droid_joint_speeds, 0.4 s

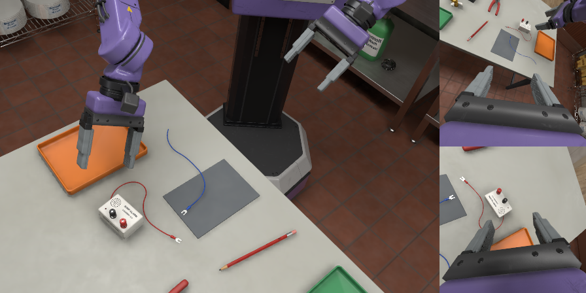R joints 140 45 21 89 86 44 -7, 656 -401 115, 57 -17 -80, 36 -83 43, 79. L joints 164 8 33 117 40 -14 138, 487 -25 208, 43 -62 -65, -66 -71 24, 78. Torso joints 648. Camera 1131 -243 758, -63 6 -78, 1 100 7

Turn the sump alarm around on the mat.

[-0.71, 0.10, 0.70, -0.87, 0.96, 0.53, -1.70, 0.16, 0.23, -0.62, 0.24, 0.03, 0.27, 0.50, 0.15, 0.22, 0.000]
